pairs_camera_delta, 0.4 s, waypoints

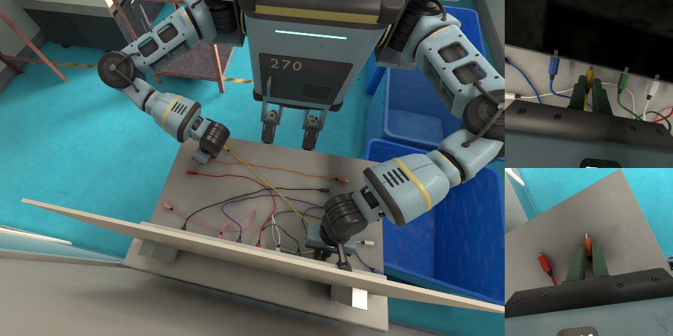R -193 -51 865, -40 19 90, 45 -81 37, 13. L 188 243 638, -3 68 73, -98 -17 11, 13. Base. Camera 765, -3 -43 -90

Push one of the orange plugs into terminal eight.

R: position x=-1 y=+1 z=+2 rotation rx=+0.0 ry=+0.1 rz=-0.1 grip=-12 | L: position x=+2 y=-13 z=+6 rotation rx=+0.0 ry=+0.0 rz=+0.0 grip=-13 | base forward=+0 left=+0 turn_left=+0.0
